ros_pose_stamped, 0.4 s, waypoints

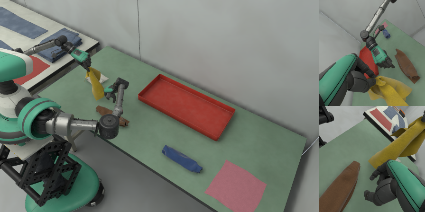R 481 -184 108, 1 0 -100, -3 100 0, 17, tips 15 25 124, 15 70 126, 6 43 74, -10 40 66, -21 39 60. L 482 -16 277, 16 -25 -96, -9 96 -26, 0, tips 12 -43 123, 17 -53 126, 6 -45 63, -10 -43 56, -22 -42 51. Base. Camera -218 -1026 1274, 55 36 -76, 58 -82 3
right_pose: {position: {x: 0.4806, y: -0.1844, z: 0.1076}, orientation: {x: -0.014, y: 1.000, z: -0.001, w: 0.004}}
right_gripper: {position: 0.0170}
right_thumb: {thumb_x: 0.0150, thumb_y: 0.0246, thumb_z: 0.1243}
right_index: {index_x: 0.0153, index_y: 0.0700, index_z: 0.1260}
right_middle: {middle_x: 0.0065, middle_y: 0.0432, middle_z: 0.0742}
right_ring: {ring_x: -0.0097, ring_y: 0.0400, ring_z: 0.0663}
right_little: {little_x: -0.0212, little_y: 0.0391, little_z: 0.0597}
left_pose: {position: {x: 0.4823, y: -0.0161, z: 0.2766}, orientation: {x: -0.054, y: 0.987, z: -0.130, w: 0.072}}
left_gripper: {position: 0.0000}
left_thumb: {thumb_x: 0.0117, thumb_y: -0.0431, thumb_z: 0.1235}
left_index: {index_x: 0.0168, index_y: -0.0533, index_z: 0.1262}
left_middle: {middle_x: 0.0065, middle_y: -0.0450, middle_z: 0.0626}
left_ring: {ring_x: -0.0099, ring_y: -0.0431, ring_z: 0.0558}
left_little: {little_x: -0.0218, little_y: -0.0417, little_z: 0.0507}
base: {forward: 0.0000, left: 0.0000, turn_left: 0.000}

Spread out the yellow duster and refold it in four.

right_pose: {position: {x: 0.4806, y: -0.1843, z: 0.1077}, orientation: {x: -0.014, y: 1.000, z: -0.001, w: 0.004}}
right_gripper: {position: 0.0173}
right_thumb: {thumb_x: 0.0149, thumb_y: 0.0245, thumb_z: 0.1249}
right_index: {index_x: 0.0152, index_y: 0.0701, index_z: 0.1260}
right_middle: {middle_x: 0.0064, middle_y: 0.0432, middle_z: 0.0743}
right_ring: {ring_x: -0.0097, ring_y: 0.0402, ring_z: 0.0658}
right_little: {little_x: -0.0214, little_y: 0.0396, little_z: 0.0593}
left_pose: {position: {x: 0.4777, y: 0.0059, z: 0.2530}, orientation: {x: -0.049, y: 0.987, z: -0.137, w: 0.066}}
left_gripper: {position: 0.0002}
left_thumb: {thumb_x: 0.0199, thumb_y: -0.0794, thumb_z: 0.1023}
left_index: {index_x: 0.0248, index_y: -0.0126, index_z: 0.1012}
left_middle: {middle_x: 0.0065, middle_y: -0.0447, middle_z: 0.0627}
left_ring: {ring_x: -0.0101, ring_y: -0.0434, ring_z: 0.0557}
left_little: {little_x: -0.0215, little_y: -0.0417, little_z: 0.0506}
